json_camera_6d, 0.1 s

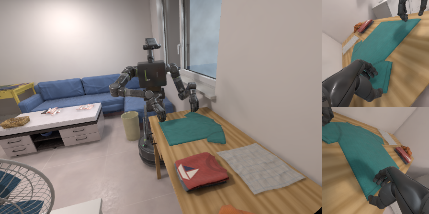R 4 101 1211, 7 92 39, 68 24 -69, 39, tips 15 20 124, 21 74 125, 4 74 125, -12 75 122, -28 77 109. L 286 24 1342, 7 92 39, 3 -39 92, 40, tips 15 -19 125, 21 -74 125, 4 -74 125, -12 -75 122, -28 -77 109. Base. Camera 1362, -7 -92 -39
{"right": {"position": [0.004, 0.101, 1.211], "rotation": [0.731, -0.313, 0.606, 0.678, 0.240, -0.694], "gripper": 0.039, "thumb": [0.015, 0.020, 0.124], "index": [0.021, 0.074, 0.125], "middle": [0.004, 0.074, 0.125], "ring": [-0.012, 0.075, 0.122], "little": [-0.028, 0.077, 0.109]}, "left": {"position": [0.286, 0.024, 1.342], "rotation": [-0.997, 0.056, 0.057, 0.031, -0.393, 0.919], "gripper": 0.040, "thumb": [0.015, -0.019, 0.125], "index": [0.021, -0.074, 0.125], "middle": [0.004, -0.074, 0.125], "ring": [-0.012, -0.075, 0.122], "little": [-0.028, -0.077, 0.109]}, "base": [0.000, 0.000, 0.000]}

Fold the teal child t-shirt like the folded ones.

{"right": {"position": [0.006, 0.111, 1.213], "rotation": [0.731, -0.313, 0.606, 0.679, 0.240, -0.694], "gripper": 0.039, "thumb": [0.014, 0.020, 0.124], "index": [0.021, 0.074, 0.125], "middle": [0.004, 0.074, 0.125], "ring": [-0.012, 0.075, 0.122], "little": [-0.028, 0.077, 0.109]}, "left": {"position": [0.285, 0.033, 1.343], "rotation": [-0.997, 0.056, 0.057, 0.031, -0.394, 0.919], "gripper": 0.040, "thumb": [0.015, -0.019, 0.125], "index": [0.021, -0.074, 0.126], "middle": [0.004, -0.073, 0.125], "ring": [-0.012, -0.075, 0.122], "little": [-0.028, -0.077, 0.109]}, "base": [0.000, 0.000, 0.000]}
